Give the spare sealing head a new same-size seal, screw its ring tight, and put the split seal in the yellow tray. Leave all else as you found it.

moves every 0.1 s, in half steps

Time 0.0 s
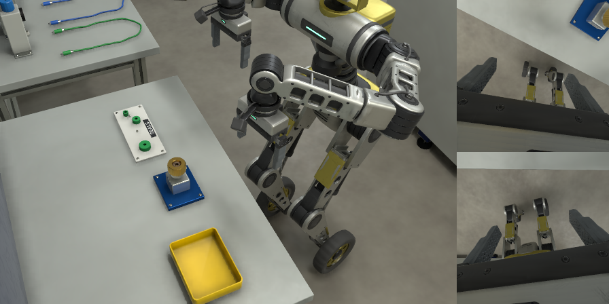C547 R509710529500600500437500578110e471687581 L526711442500600500437500577110e595677438

hold
B501500496
B505500485
B511500470
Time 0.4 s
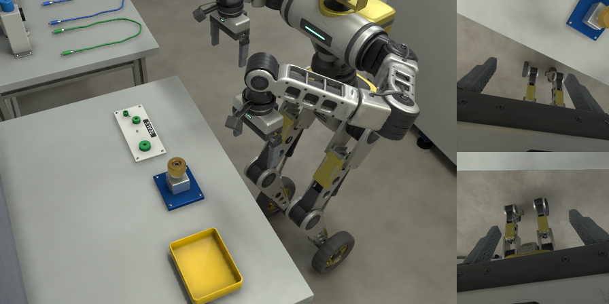C547 R507710530500600500439500579110e471687583 L521710443500600500439500579110e592677438

L496502500 B516499456
B519499445
R499500503 B522499437
R499500503 B524499432
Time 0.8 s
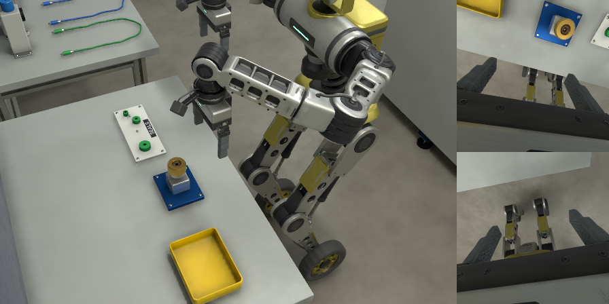C547 R496710540500600500454500589110e470687597 L494711452500600500454500589110e565677434

L498500501 B524498430
B524498431
B522499435
B520499443
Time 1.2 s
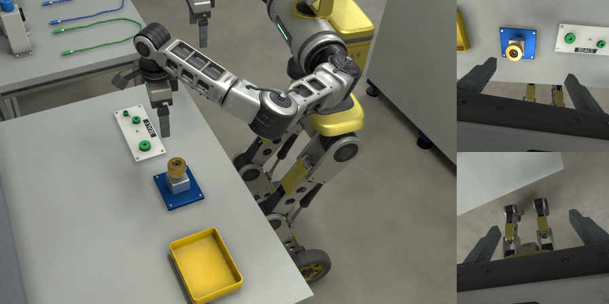C547 R486710553500600500472500596110e472687616 L468711466500600500471500596110e530677436

B516499454
B511499467
R502500499 B506500481
L503498498
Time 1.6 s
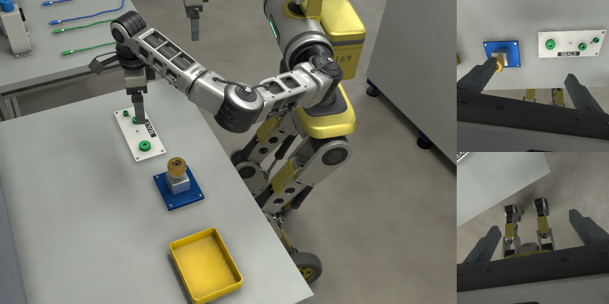C547 R482710561500600500482500598110e474687625 L454711477500600500482500598110e513677440

R501500497 L502500496
hold
R500500500 L500500500
hold
hold
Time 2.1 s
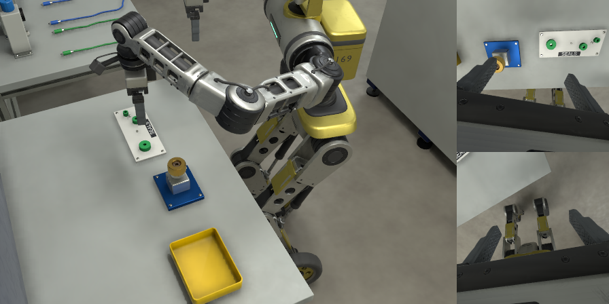C547 R482710561500600500482500598110e474687625 L455711476500600500482500598110e513677440

L509510492500502500460e512500489
L520522482500506500460e527496478
L533538469500508500460e539508464
L543550459500510500487
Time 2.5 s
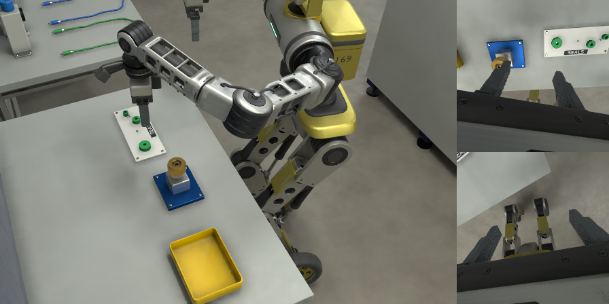C547 R482710561500600500482500598110e474687625 L459715472500600500485500599068e519678435

L551560452500510500500
L553560451500510500500
L551558452500512500500
L548556454500512500500
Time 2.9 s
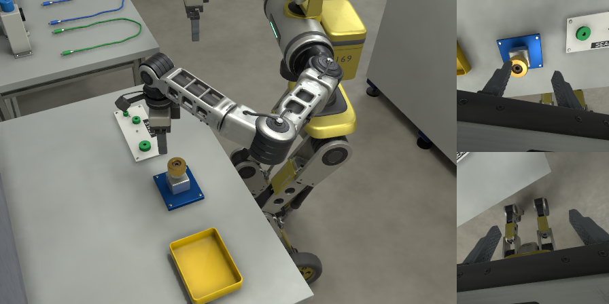C547 R482710561500600500482500598110e474687625 L470729462499600500494500600064e531686425

L537544465499508498500
L525528479499506498500
L511512491
hold
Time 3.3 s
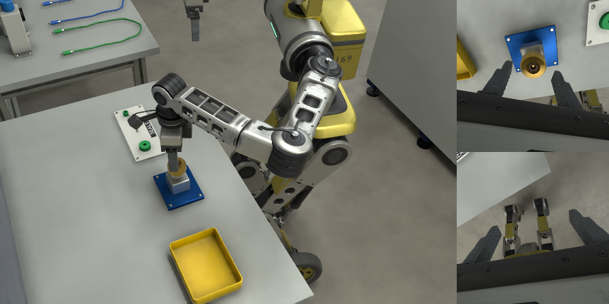C547 R482710561500600500482500598110e474687625 L476736456500600499499501600064e539689421

L500500500
hold
L500502500
L501510502
L504520502
L503532501
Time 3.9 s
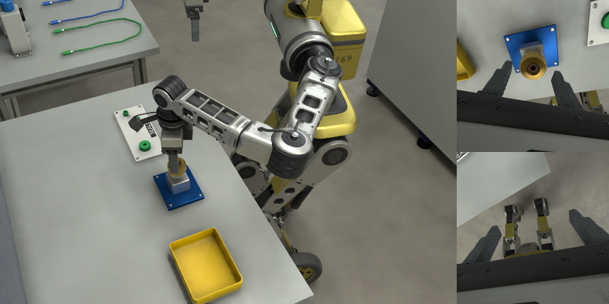C547 R482710561500600500482500598110e474687625 L477738456500600500499500600064e539690421

L503540501
L500532500
L500520500500496500470
L500508500501476502500
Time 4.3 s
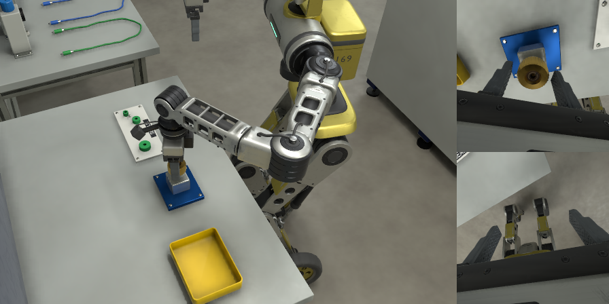C547 R482710561500600500482500598110e474687625 L477744456500600499498501600063e539692421

L500502500501454502500
L500502500502428499500e498494501
L500502500502408499500
L500502500500400500500
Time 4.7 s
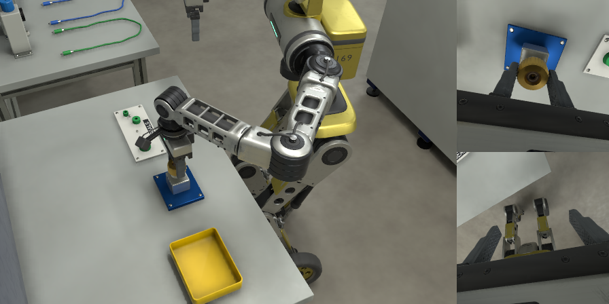C547 R482710561500600500482500598110e474687625 L477745456500600500448500586046e539692421

L500502500500398500500
L500502500500398500500e504494500
L500502500500398500500
L500502500500398500500
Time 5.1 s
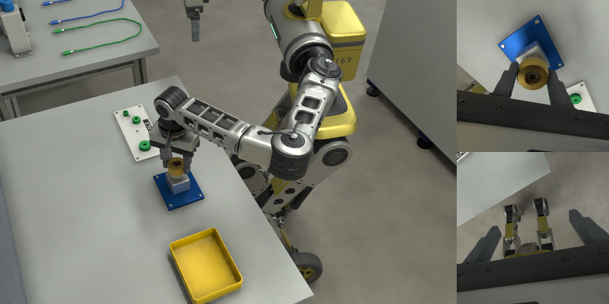C547 R482710561500600500482500598110e474688625 L477745456500600500406500534046e539691421

L500502500500400500500
L500502500500400500500
L500502500500398500500
L500502500500398500500e502494499
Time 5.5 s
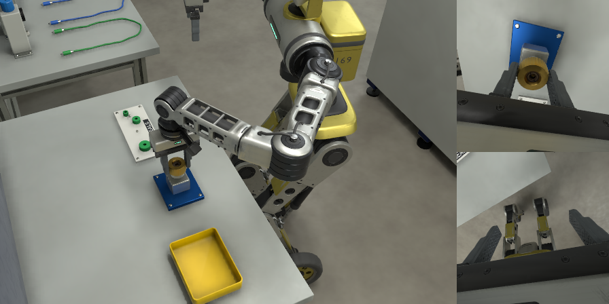C547 R482710561500600500482500598110e474688625 L477745456500600500414500450046e539691421

L500502500500398500500
L500502500500398500500
L500502500500398500500
L500502500500398500500
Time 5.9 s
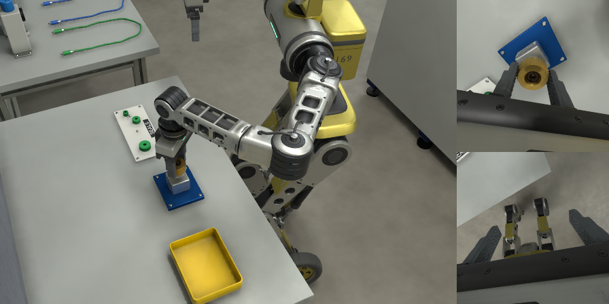C547 R482710561500600500482500598110e474687625 L477745456500600500474500403046e540691421

L500502500500398500500e498496501
L500502500500398500500
L500502500500400500500
L500502500500400500500
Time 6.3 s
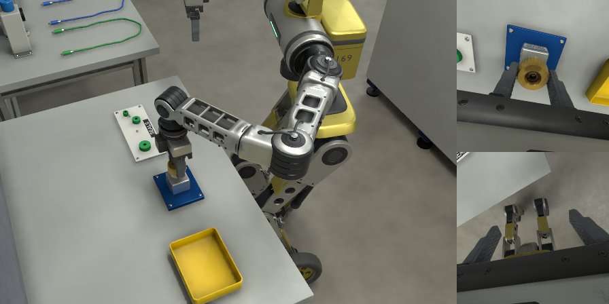C547 R482710561500600500482500598110e474687625 L477745457500600500549500413046e540690421

L500502500500398500500e501492502
L500502500500398500500
L500500500500398500500
L500500500500398500500
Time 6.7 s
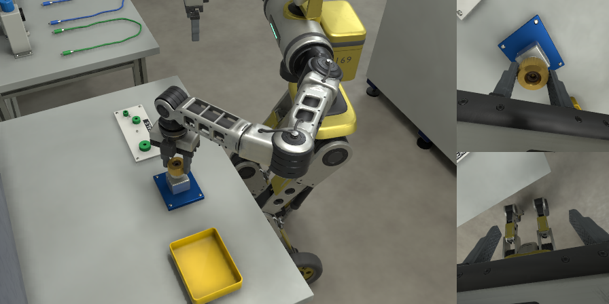C547 R482710561500600500482500598110e474688625 L477745457500600500596500473046e540690421

L500500500500398500500
L500500500500400500500
L500500500500402500500
L500502500500418500500e500494500
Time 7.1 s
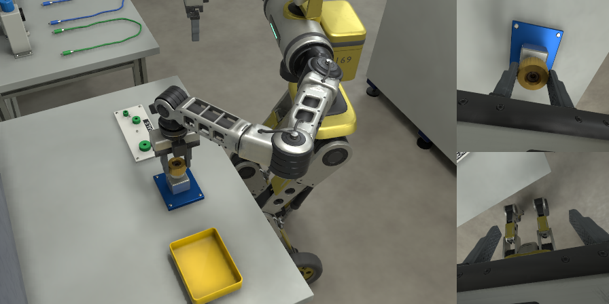C547 R482710561500600500482500598110e474688625 L477744457500600500592500539046e540690421

L500502500500440500500
L500502500500468500500
hold
hold
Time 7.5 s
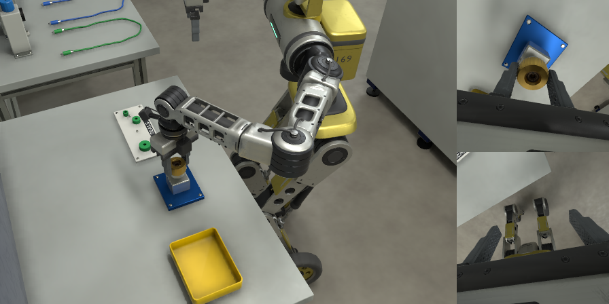C547 R482710561500600500482500598110e474687625 L477744457500600500571500570046e540689421

L500502500500524500510
L500502500500554500500
L500500500500580500500
L500498500500598500500
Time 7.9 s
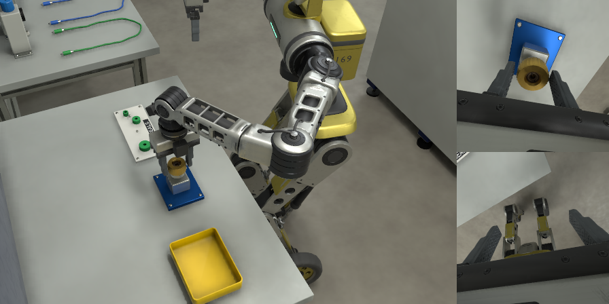C547 R482710561500600500482500598110e474687625 L477745457500600500588500548056e540690421

L500500500500606500500e498498501
L499500498500608500500
L500500500500610500500
L500500500500608500500
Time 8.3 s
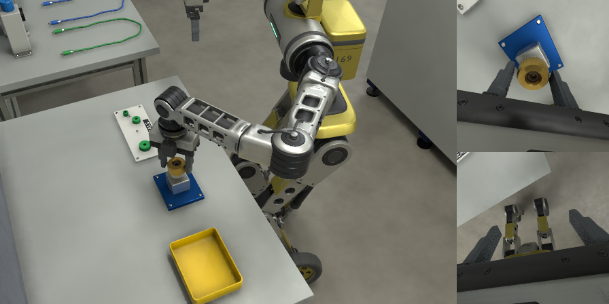C547 R482710561500600500482500598110e474687625 L477745456500600500595500470056e539690421

L500500500500608500500
L500500500500608500500e498498501
L500500500500608500500
L500500500500608500500
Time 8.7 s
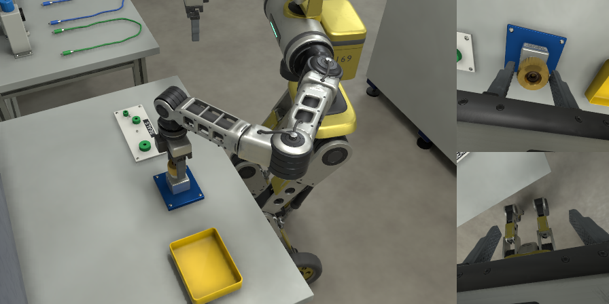C547 R482710561500600500482500598110e474687625 L477745456500600500542500409056e539690421

L500500500500608500500
L500500500500610500500e502500499
L500500500500610500500
L500500500500608500500
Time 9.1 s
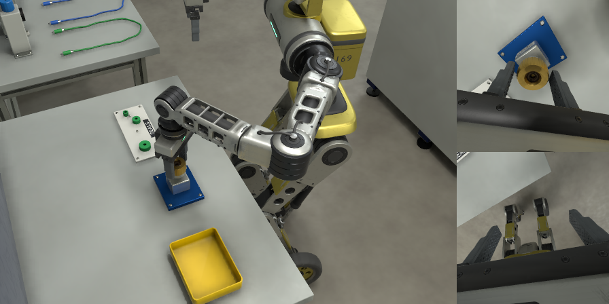C547 R482710561500600500482500598110e474687625 L477745456500600500460500408056e539691421

L500500500500608500500
L500500500500608500500e500498500
L500500500500608500500
L500500500500608500500
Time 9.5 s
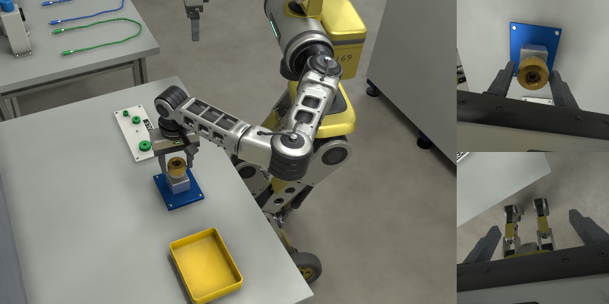C547 R482710561500600500482500598110e474687625 L477745457500600500403500477056e539691421

L500500500500608500500
L500500500500608500500e498500501
L500500500500608500500
L500500500500608500500
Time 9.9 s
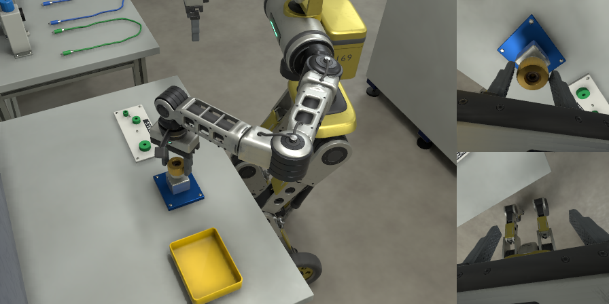C547 R482710561500600500482500598110e474687625 L477745457500600500418500557056e539692421

L500500500500608500500
L500500500499608498500e498498501
L502500499499608498500
L500500500500606500500
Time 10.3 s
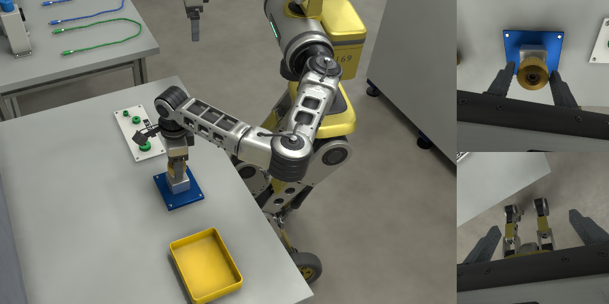C547 R482710561500600500482500598110e474687625 L477745457500600500486500599056e539692421

L500500500500588500500
L500500500500560500479
L500500500500510500500
L500500500500460500500e498494501
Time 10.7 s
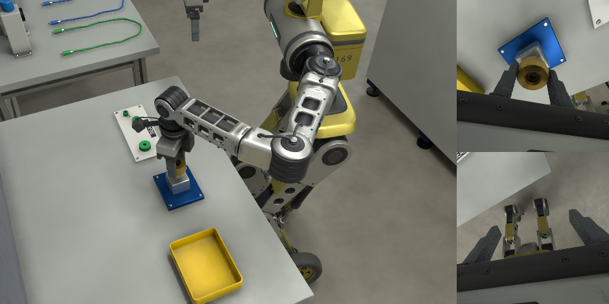C547 R482710561500600500482500598110e474687625 L477745456500600500528500596046e539693421

L500500500500422500500
L500500500500402500500
L500500500500394500500
L500500500500392500500e503492501
